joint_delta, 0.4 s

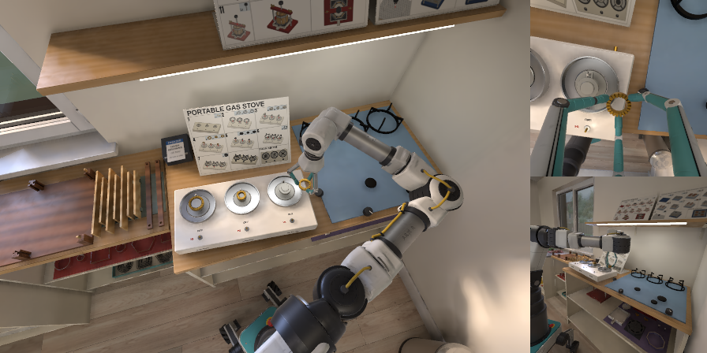R joints 92 95 -74 113 -85 100 -22, 375 -450 927, 0 0 -100, -76 -65 0, 41, tips 0 -27 199, 24 13 199, -23 13 199. Torso joints 260. Base. Head -39 60. Camera 129 -54 1767, 38 -31 -87, -63 -77 0

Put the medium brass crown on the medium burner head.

R502384522477497526592485t500515497i480489494m519488494 B500500500
